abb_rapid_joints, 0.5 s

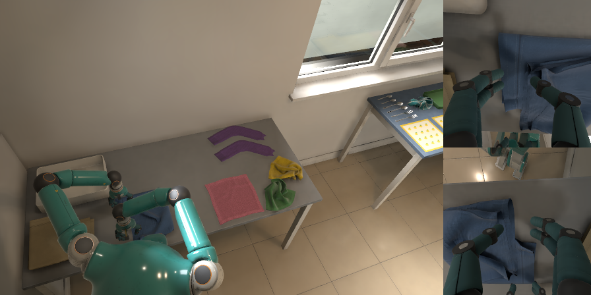R joints 117 -4 -99 85 105 -60 -14, 248 196 75, 0 -1 -100, -50 87 -1, 44, tips 0 -31 145, 12 30 146, -12 30 146. L joints 96 74 -109 110 -86 58 -9, 413 301 71, 0 1 -100, 50 -87 -1, 44, tips 0 31 146, 12 -30 147, -12 -30 147. Torso joints 486. Base. Camera -356 -276 1567, 65 6 -76, 17 -98 7
T_ROB_R: MoveAbsJ [116.6,-3.8,-98.9,85.3,105.4,-60.4,-13.7], vmax, fine, tool0;
T_ROB_R: g_MoveTo 44.3;
T_ROB_R: Set_thumb [0.0,-31.4,145.1];
T_ROB_R: Set_index [11.5,30.0,146.4];
T_ROB_R: Set_middle [-11.5,29.8,146.2];
T_ROB_L: MoveAbsJ [96.1,74.5,-109.2,110.0,-86.5,58.4,-8.9], vmax, fine, tool0;
T_ROB_L: g_MoveTo 43.8;
T_ROB_L: Set_thumb [0.0,30.8,145.7];
T_ROB_L: Set_index [11.5,-30.0,146.7];
T_ROB_L: Set_middle [-11.5,-30.1,146.8];
Set_torso [486.1];
Set_base [0.0,0.0,0.0];

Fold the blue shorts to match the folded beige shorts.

T_ROB_R: MoveAbsJ [117.1,-1.7,-97.9,84.8,106.9,-62.0,-16.4], vmax, fine, tool0;
T_ROB_R: g_MoveTo 44.8;
T_ROB_R: Set_thumb [0.0,-31.6,145.1];
T_ROB_R: Set_index [11.5,30.8,146.0];
T_ROB_R: Set_middle [-11.5,30.5,146.0];
T_ROB_L: MoveAbsJ [97.6,74.4,-108.3,109.9,-84.7,60.3,-9.1], vmax, fine, tool0;
T_ROB_L: g_MoveTo 44.0;
T_ROB_L: Set_thumb [0.0,30.8,145.8];
T_ROB_L: Set_index [11.5,-29.7,146.6];
T_ROB_L: Set_middle [-11.5,-31.0,147.0];
